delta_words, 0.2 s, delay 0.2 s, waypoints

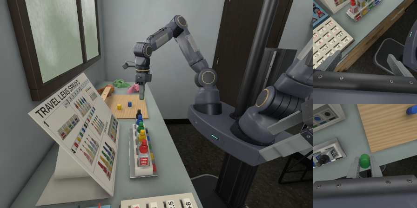R -60 263 767, 0 100 1, 9 -1 100, 23. L 254 176 276, -45 81 38, 64 0 77, 110. Base. Camera 410, 2 37 93, 100 -6 0

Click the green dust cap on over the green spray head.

R right 9 up 25 near 131 tipnear 1 ccw 3 close 9 L away 1 tipaway 0 B501500500
